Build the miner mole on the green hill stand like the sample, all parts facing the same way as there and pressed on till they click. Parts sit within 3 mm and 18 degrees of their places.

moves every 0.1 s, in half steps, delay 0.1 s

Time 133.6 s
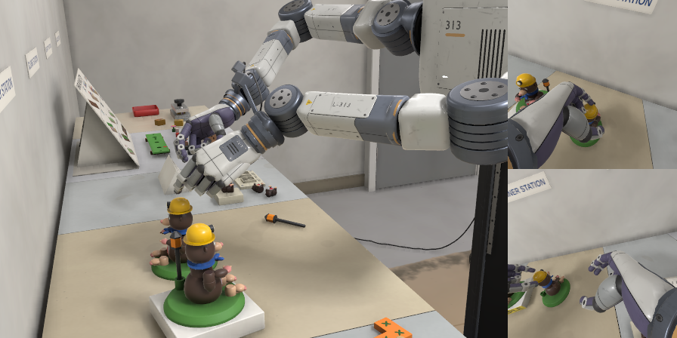C518 R466578523497564423400500504054t515512624i524581625m507582625r490540566l478539560e527515626 L467578477444571543561500580031t515485625i515421625m506456574r490460566l478461560e577542428

L500508502
L500512502
L500512502
L500512500
L500514502
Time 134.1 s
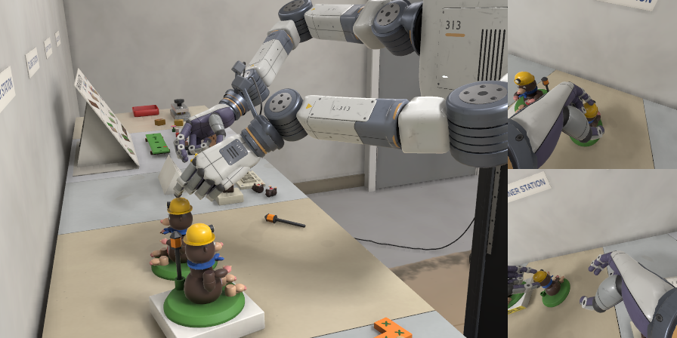C518 R466578523497564423400500504054t515512624i524581625m507582625r490540566l478539560e527515626 L467580478444571543561500579031t515485625i515421625m506456574r490460566l478461560e577543429

L500514500
L498518502
L498520500i499501500
L498522500i498501500
L500520500
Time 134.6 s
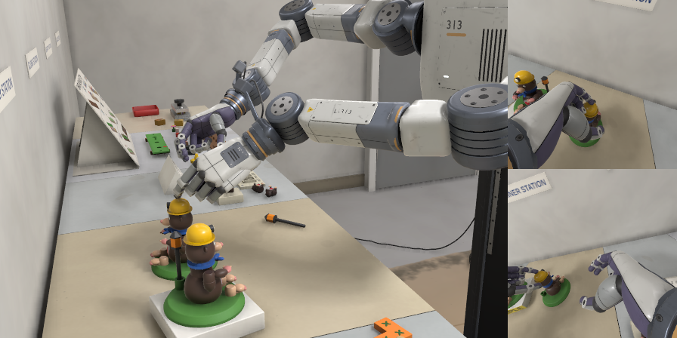C518 R466578523497564423400500504054t515512624i524581625m507582625r490540566l478539560e527515626 L467581478443570542561501580032t515485625i517421625m506456574r490460566l478461560e577545429

L502520502
L501520504i497501500
L499520506
L495520505i496502500
L490520504i496503500
